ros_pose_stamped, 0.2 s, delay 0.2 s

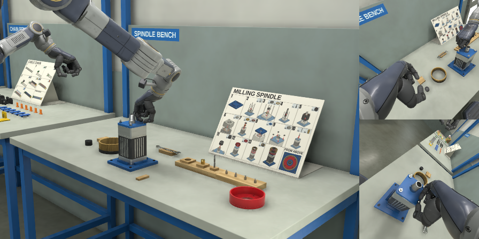R 545 -30 1010, -1 0 -100, -2 100 0, 3, tips 18 34 106, 18 61 108, 7 43 74, -10 40 66, -22 39 60. L 462 352 1152, -8 -33 -94, -97 25 -1, 8, tips 18 -30 106, 18 -64 108, 6 -43 74, -10 -40 66, -21 -39 59. Base. Camera -478 -1222 1382, 70 68 -22, 70 -71 1
right_pose: {position: {x: 0.5447, y: -0.0300, z: 1.0100}, orientation: {x: 0.012, y: -1.000, z: 0.001, w: 0.004}}
right_gripper: {position: 0.0035}
right_thumb: {thumb_x: 0.0177, thumb_y: 0.0335, thumb_z: 0.1064}
right_index: {index_x: 0.0181, index_y: 0.0610, index_z: 0.1077}
right_middle: {middle_x: 0.0066, middle_y: 0.0430, middle_z: 0.0736}
right_ring: {ring_x: -0.0097, ring_y: 0.0402, ring_z: 0.0659}
right_little: {little_x: -0.0215, little_y: 0.0387, little_z: 0.0595}
left_pose: {position: {x: 0.4624, y: 0.3522, z: 1.1525}, orientation: {x: 0.601, y: -0.780, z: 0.107, w: 0.133}}
left_gripper: {position: 0.0085}
left_thumb: {thumb_x: 0.0176, thumb_y: -0.0303, thumb_z: 0.1064}
left_index: {index_x: 0.0178, index_y: -0.0641, index_z: 0.1082}
left_middle: {middle_x: 0.0060, middle_y: -0.0435, middle_z: 0.0740}
left_ring: {ring_x: -0.0099, ring_y: -0.0399, ring_z: 0.0660}
left_little: {little_x: -0.0211, little_y: -0.0390, little_z: 0.0593}
base: {forward: 0.0000, left: 0.0000, turn_left: 0.000}

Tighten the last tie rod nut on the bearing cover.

right_pose: {position: {x: 0.5446, y: -0.0308, z: 1.0092}, orientation: {x: -0.062, y: -0.998, z: 0.001, w: 0.005}}
right_gripper: {position: 0.0000}
right_thumb: {thumb_x: 0.0176, thumb_y: 0.0358, thumb_z: 0.1046}
right_index: {index_x: 0.0182, index_y: 0.0561, index_z: 0.1061}
right_middle: {middle_x: 0.0066, middle_y: 0.0430, middle_z: 0.0731}
right_ring: {ring_x: -0.0099, ring_y: 0.0400, ring_z: 0.0653}
right_little: {little_x: -0.0214, little_y: 0.0387, little_z: 0.0597}
left_pose: {position: {x: 0.4625, y: 0.3519, z: 1.1523}, orientation: {x: 0.601, y: -0.780, z: 0.107, w: 0.134}}
left_gripper: {position: 0.0086}
left_thumb: {thumb_x: 0.0177, thumb_y: -0.0306, thumb_z: 0.1068}
left_index: {index_x: 0.0173, index_y: -0.0642, index_z: 0.1081}
left_middle: {middle_x: 0.0058, middle_y: -0.0439, middle_z: 0.0740}
left_ring: {ring_x: -0.0102, ring_y: -0.0403, ring_z: 0.0654}
left_little: {little_x: -0.0212, little_y: -0.0388, little_z: 0.0594}
